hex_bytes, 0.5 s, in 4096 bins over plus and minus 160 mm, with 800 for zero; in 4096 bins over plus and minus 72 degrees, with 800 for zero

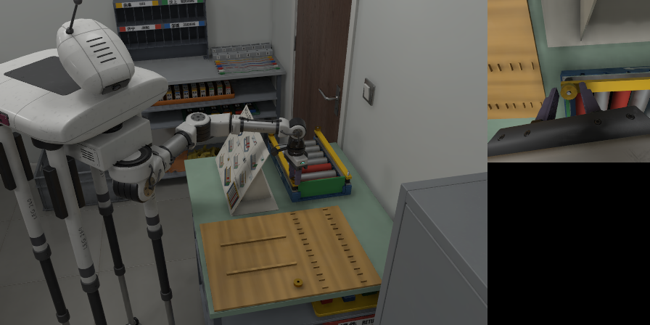R 181 1063 1531, 0 100 0, -36 0 93, 40. Base. Camera 1169, -1 54 84, 100 2 0

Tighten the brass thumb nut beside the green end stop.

7FE7FD7F68008011D0A32800800800
